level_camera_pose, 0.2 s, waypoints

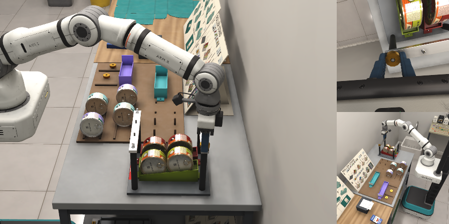R 115 859 1168, -1 100 1, 13 0 99, 27. Base. Camera 1044, 0 54 84, 100 -1 0
R529715542499600501513500599027 B500500500

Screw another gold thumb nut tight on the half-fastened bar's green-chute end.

R529714542499600500557500582022
